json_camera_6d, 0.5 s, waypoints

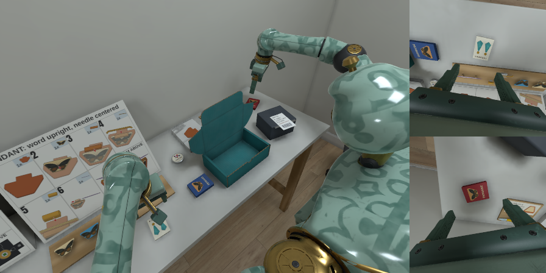R 243 -244 952, -4 66 75, -47 65 -59, 101. L -153 193 560, 0 57 82, -86 42 -30, 74. Base. Camera 1430, -10 -72 -69
{"right": {"position": [0.243, -0.244, 0.952], "rotation": [0.882, 0.377, -0.282, -0.469, 0.654, -0.593], "gripper": 0.101}, "left": {"position": [-0.153, 0.193, 0.560], "rotation": [0.516, 0.704, -0.488, -0.857, 0.423, -0.296], "gripper": 0.074}, "base": [0.000, 0.000, 0.000]}

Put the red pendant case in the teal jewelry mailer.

{"right": {"position": [0.243, -0.197, 1.013], "rotation": [0.882, 0.356, -0.308, -0.470, 0.644, -0.603], "gripper": 0.100}, "left": {"position": [-0.149, 0.253, 0.605], "rotation": [0.541, 0.657, -0.525, -0.840, 0.443, -0.312], "gripper": 0.074}, "base": [0.000, 0.000, 0.000]}
